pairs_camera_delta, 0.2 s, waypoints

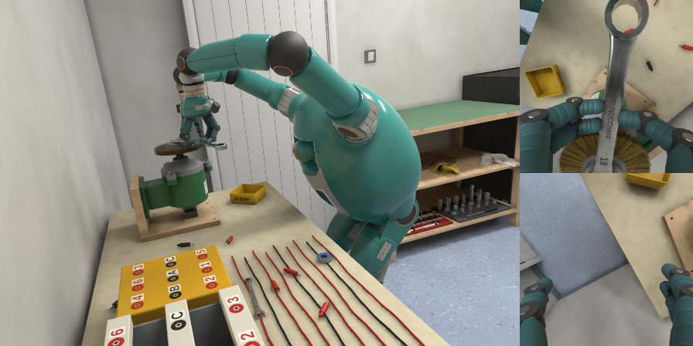R -249 -132 1439, 12 94 31, -19 33 -93, 126, tips 0 -75 146, 12 74 147, -12 74 147. L -165 -78 1087, 8 92 37, -64 33 -69, 13, tips 0 20 130, 12 -10 130, -12 -11 131. Base. Camera 1282, -12 -95 -29

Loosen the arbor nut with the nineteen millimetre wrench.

R: position x=+1 y=-1 z=+1 rotation rx=-0.1 ry=+0.0 rz=+0.1 thumb thumb_x=+0 thumb_y=+0 thumb_z=+0 index index_x=+0 index_y=+0 index_z=+0 middle middle_x=+0 middle_y=+0 middle_z=+0 | L: position x=+11 y=-7 z=+15 rotation rx=-1.0 ry=-8.1 rz=-2.5 grip=-13 thumb thumb_x=+0 thumb_y=-17 thumb_z=-10 index index_x=+0 index_y=+11 index_z=-7 middle middle_x=+0 middle_y=+14 middle_z=-9 | base forward=+0 left=+0 turn_left=+0.0
